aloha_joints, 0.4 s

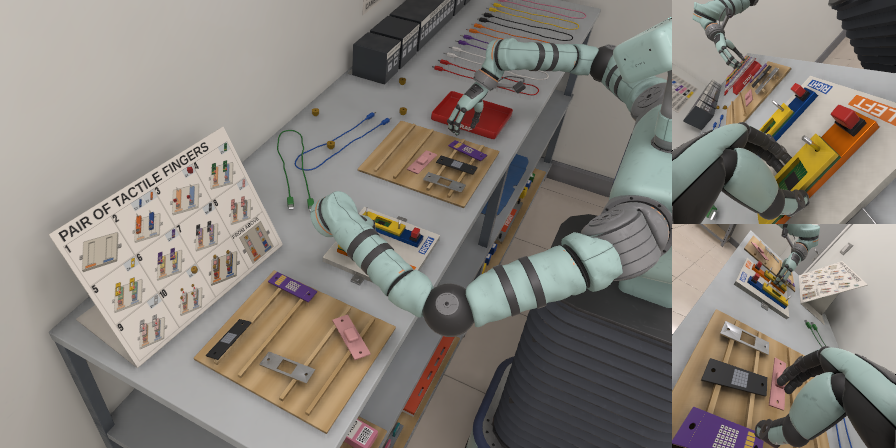R joints 53 72 -36 107 116 -74 1, 501 -231 952, 0 1 -100, 50 87 1, 42, tips 12 12 104, 17 67 105, 4 67 105. L joints 56 50 -30 73 131 -104 -35, 552 241 886, -1 -3 -100, 2 100 -3, 30, tips 12 -18 104, 18 -61 105, 3 -61 105. Torso joints 215. Base. Camera 137 1113 1847, 36 -64 -68, -87 -49 1
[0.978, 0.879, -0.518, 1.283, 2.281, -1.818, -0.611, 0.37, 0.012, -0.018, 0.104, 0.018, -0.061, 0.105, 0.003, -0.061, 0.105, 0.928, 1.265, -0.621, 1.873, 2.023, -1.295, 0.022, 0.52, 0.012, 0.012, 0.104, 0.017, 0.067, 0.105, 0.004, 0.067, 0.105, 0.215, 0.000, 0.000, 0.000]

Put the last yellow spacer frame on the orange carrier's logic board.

[0.978, 0.879, -0.518, 1.283, 2.281, -1.818, -0.612, 0.36, 0.012, -0.017, 0.104, 0.018, -0.062, 0.105, 0.003, -0.062, 0.105, 0.928, 1.265, -0.621, 1.873, 2.023, -1.295, 0.022, 0.52, 0.013, 0.012, 0.104, 0.017, 0.067, 0.105, 0.004, 0.066, 0.105, 0.215, 0.000, 0.000, 0.000]
